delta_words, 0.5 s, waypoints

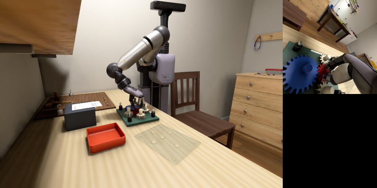R -21 219 575, 0 100 0, 97 0 -23, 9, tips 12 28 104, 19 50 105, 5 49 105, -8 36 47. Base. Camera 1043, 0 25 97, 100 0 0

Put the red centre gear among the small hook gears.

R left 1 up 19 away 1 tipaway 0 open 14t500495500i500508499m500508499r500498504 B500500500
